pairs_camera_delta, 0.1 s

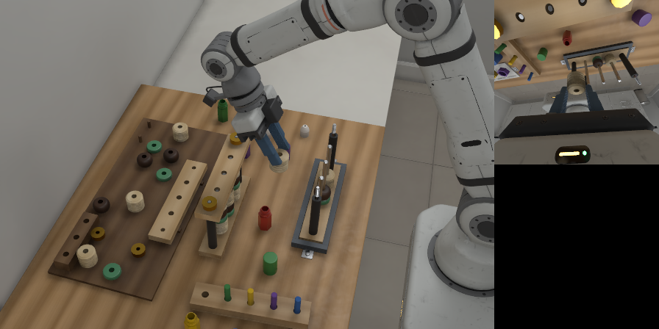R 62 -25 1218, 45 74 50, 38 -66 65, 34. Base. Camera 1082, -1 -69 -72

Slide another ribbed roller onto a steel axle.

position x=+52 y=+4 z=+9 rotation rx=+0.4 ry=-3.9 rz=-4.8 grip=-34
